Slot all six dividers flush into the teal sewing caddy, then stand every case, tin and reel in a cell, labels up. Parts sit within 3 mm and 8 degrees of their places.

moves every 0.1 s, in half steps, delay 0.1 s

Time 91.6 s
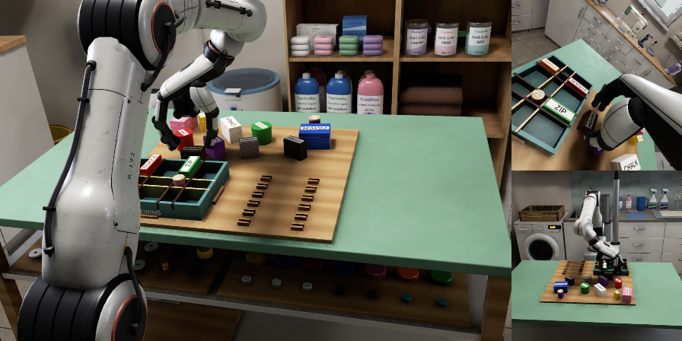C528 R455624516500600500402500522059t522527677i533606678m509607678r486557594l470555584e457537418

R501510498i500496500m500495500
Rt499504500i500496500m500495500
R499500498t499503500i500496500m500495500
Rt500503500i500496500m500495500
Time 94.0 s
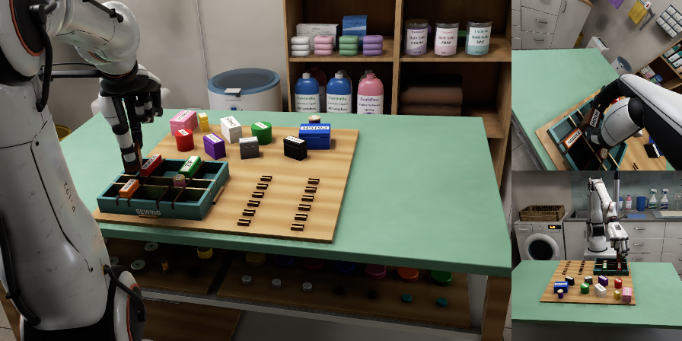C528 R427612487501600500491500600044t521533676i534598678m509598678r486561580l469559572e442520355

R474500472500534500500
R476500471500534500500
R476502473498532501500
R480500479498528501500
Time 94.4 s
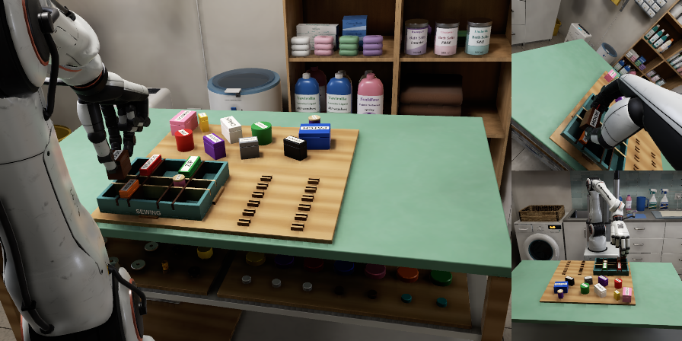C528 R422612481501600500516499599044t521534676i534598678m509598678r486561580l469559572e445521350

R486500485499520498500
R494500491499510498500
hold
R502500499498500501500
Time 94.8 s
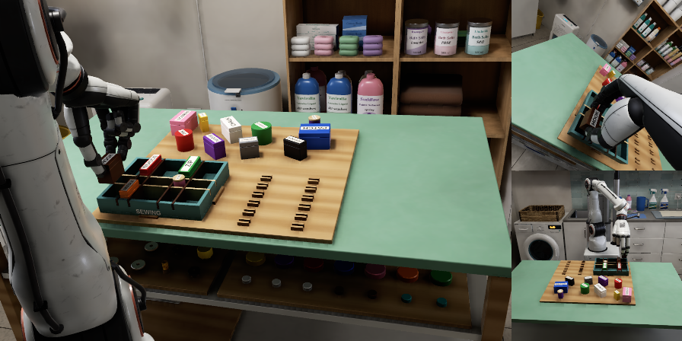C528 R420612479502600501526499597044t521534676i534598678m509598678r486561580l469559572e446521350

hold
R502510499
R501532498501498502500
R503542497
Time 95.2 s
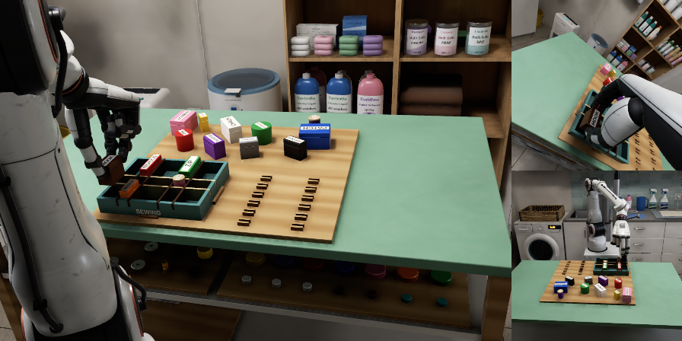C528 R420614479502600500526500597044t521534676i534598678m509598678r486561580l469559572e446521351

R503532497502498501500
R502520499
R500518500
R499522498
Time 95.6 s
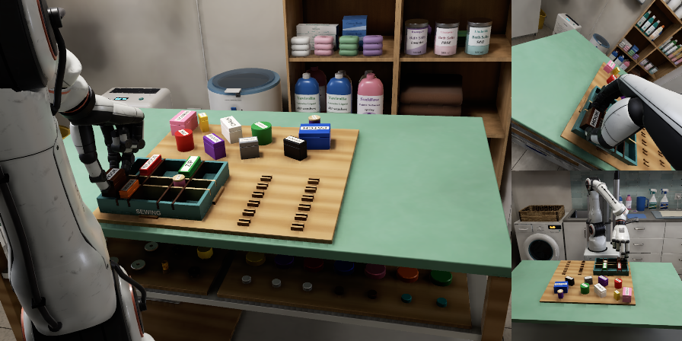C528 R420621479501600501524499597044t521534676i534598678m509598678r486561580l469559572e445520353

R501524498
R501518498
hold
hold
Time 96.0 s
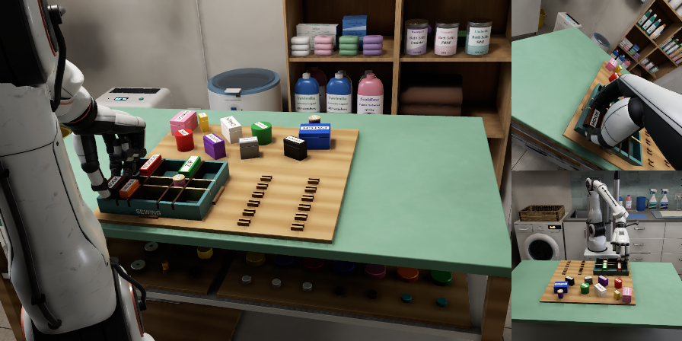C528 R420625479501600501524498597044t521533676i534598678m509598678r486561580l469559572e445520354

hold
Rt500508499i499497500m500496499
R502500499t500501500i500499500m500499500
Rt500499500i500501500m500501500
R500498500t500499500i500502500m500502500
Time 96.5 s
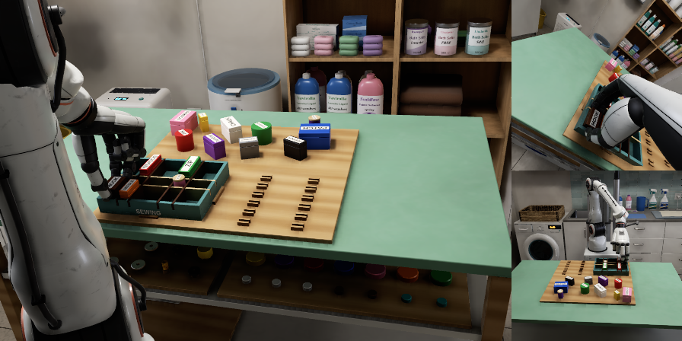C528 R420625479501600501524498597045t521532677i534598678m509598678r486561580l469559572e445520354

R499494498t500499500i500503500m500503500
R502486499t500498500i500503500m500503500
R502466499t500493500i500508500m500508500r500498503l500499502
R509454502500504500500t500488500i500513500m500513500r500499505l500499505
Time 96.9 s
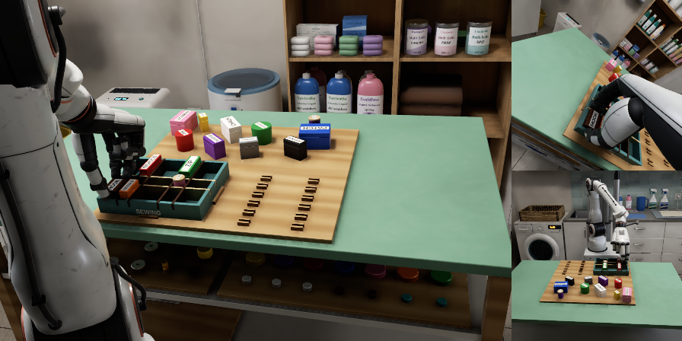C528 R420623479501600501524499597051t521530677i534602678m509602678r486561580l469559572e445520353

R533468514500514500500t500484500i500516500m500516500r500496507l500498504
R562490529498524501500t500488500i500512500m500513500r500498508l501498507
R591502546498536501500r500499507l501499505
R612502555500544500500l500501504
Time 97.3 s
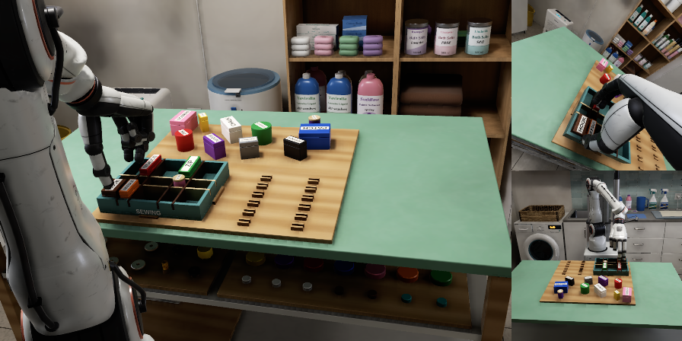C528 R429617484501600500537499593085t521513677i534620678m509620678r486557589l469556580e443520356

R621504558499548498500i500501500r500500503l500500502
R621504558501550498500r500500502l500500502
R622504560501550496500l501499501
R623504558501550496500l501499501
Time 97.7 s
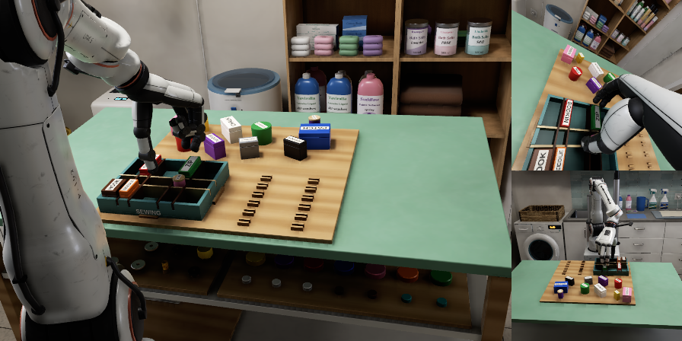C528 R455618496500600499568501574088t521512677i534621678m509621678r486557593l469557583e441519374

R623506558501550496500l501499501
R621506558501550496500
R621504558501550496500
R623504558501550496500l500500501
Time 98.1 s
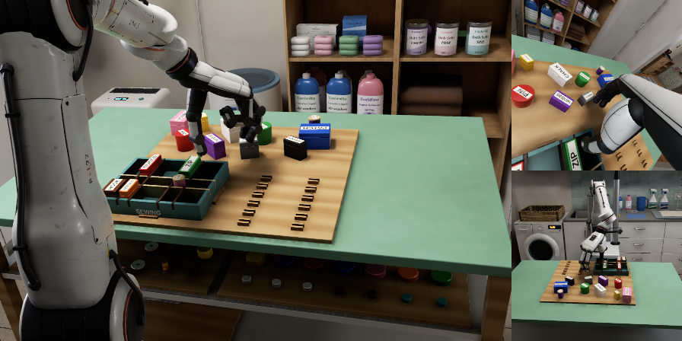C528 R481619509500600498590501544088t521512677i534621678m509621678r486557593l470556584e444524396

R621506558499548496500
R617506557499548498500
R604504548501542498500
R592502541501536496500
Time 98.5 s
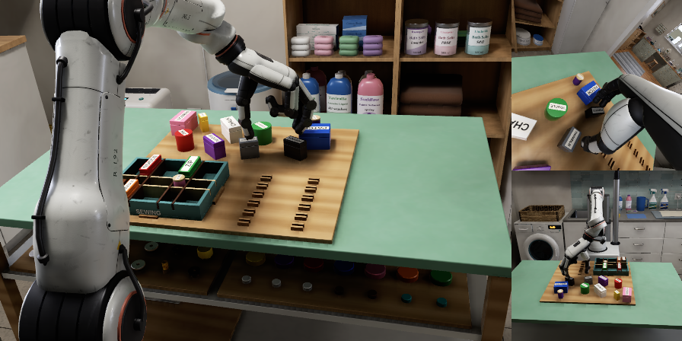C528 R506621522499600497600502508088t521512677i534621678m509621678r486557593l470556585e453537418

R581500538501532496500
R567502532501526498500
R545502521501518498500
R523500508
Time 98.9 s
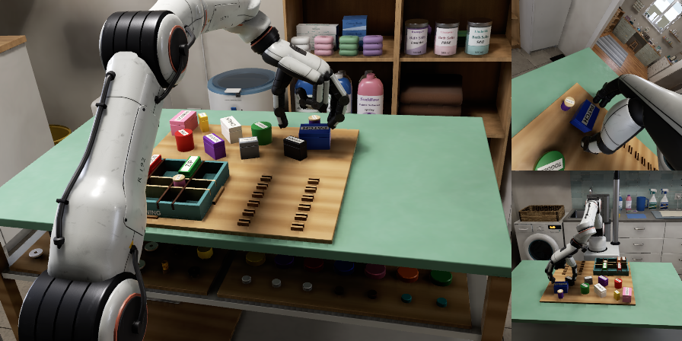C528 R523621530499600497599501486088t521512677i534621678m509621678r486557593l470556585e460551432

R507498502501502498500
hold
R498498499
hold
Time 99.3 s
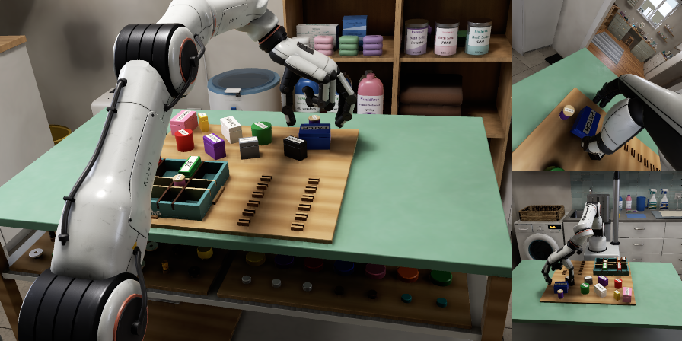C528 R524621531500600498599500484088t521512677i534621678m509621678r486557593l470556585e461552433

Ri500499500m500499500
R499512498t500504500i500495500m500495500
R499528496
R499534496t500504500i500495500m500495500
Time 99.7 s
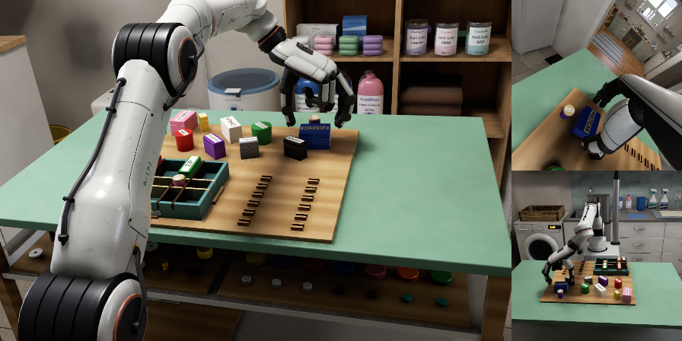C528 R524622531500600498599499484085t521513677i534619678m509620678r486557593l470556585e461552433

R499524498t500504500i500495500m500495500
R499512498t500504500i500495500m500495500
Rt500504500i500495500m500495500
Rt500504500i500495500m500495500
